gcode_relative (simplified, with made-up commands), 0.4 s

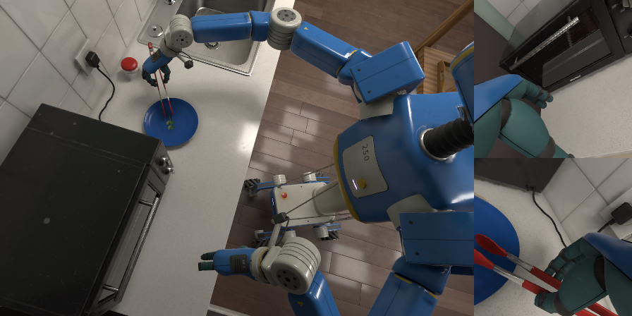R 722 -432 67, 0 2 -100, 98 18 0, 23, tips 15 27 125, 22 65 126, 5 65 124. L 544 190 222, 0 0 -100, -100 0 0, 96, tips 15 12 123, 21 -106 124, 4 -106 125. Base. Camera 589 151 876, -14 -31 -94, -99 12 11

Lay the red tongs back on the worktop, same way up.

T1 G91 G1 X0.0 Y0.2 Z18.0 A0.0 B0.0 C0.0 S4.9
T1 M100 (thumb) -0.1 2.6 -1.3
T1 M100 (index) -0.4 -1.3 -1.2
